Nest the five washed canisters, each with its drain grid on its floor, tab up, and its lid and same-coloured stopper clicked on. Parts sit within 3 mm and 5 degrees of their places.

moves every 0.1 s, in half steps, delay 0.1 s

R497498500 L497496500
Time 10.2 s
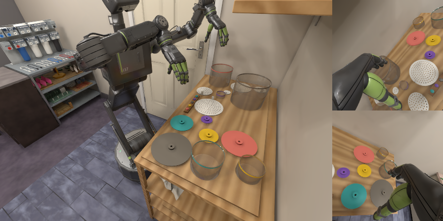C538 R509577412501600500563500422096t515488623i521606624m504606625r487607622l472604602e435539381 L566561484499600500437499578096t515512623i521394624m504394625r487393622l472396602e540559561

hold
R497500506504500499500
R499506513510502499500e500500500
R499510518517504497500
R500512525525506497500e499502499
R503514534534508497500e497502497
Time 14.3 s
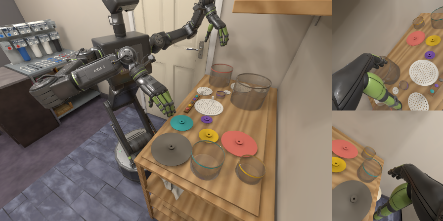C538 R487591368510599488575485436096t515488623i521606624m504606625r487607622l472604602e395566363 L566561484499600500437499578096t515512623i521394624m504394625r487393622l472396602e540560561

R455510497517522511500e493506499
R465506498513518510500
R473506498507514507500
R483502500504508504500
hold
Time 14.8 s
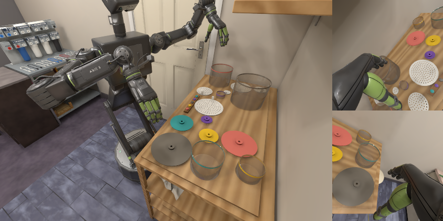C538 R478594368500600499563499423096t515488623i521606624m504606625r487607622l472604602e392567363 L566561484499600500437499578096t515512623i521394624m504394625r487393622l472396602e540560561

hold
R497498500
hold
hold
R494496500
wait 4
L497500497
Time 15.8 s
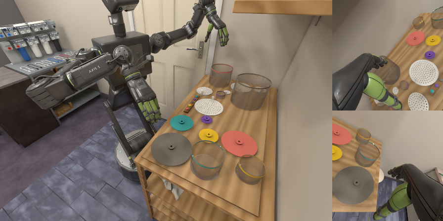C538 R477594368500600500563500423096t515488623i521606624m504606625r487607622l472604602e392567363 L566561484499600500437499578096t515512623i521394624m504394625r487393622l472396602e540560561

L500506494499498501500e501504499
L503514492497496503500e506510497
L506520486497496503500e509516492
L509524477496496504500e511518489
L510532470496496507500e514522483
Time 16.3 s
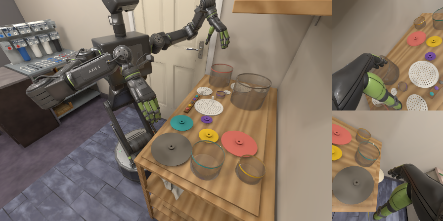C538 R477594368500600500563500422096t515488623i521606624m504606625r487607622l472604602e392567363 L568565482497600499435499576096t515512623i521394624m504394625r487393622l472396602e541562560

L509538466496496507500e517524480
L506540458497496506500
R496500501 L503542449499496504500
L500542441499498504500
L496542439
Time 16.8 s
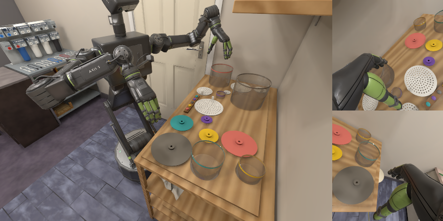C538 R477594368500600500563500423096t515488623i521606624m504606625r487607622l472604602e392567363 L570576470491599496433497574096t515512623i521394624m504394625r487393622l472396602e547572551

L490540436e511488480
L486536435e509456494
L486532438500502497500e511466483
L483532438501504496500e517488463
L482526439500504494500e517490458
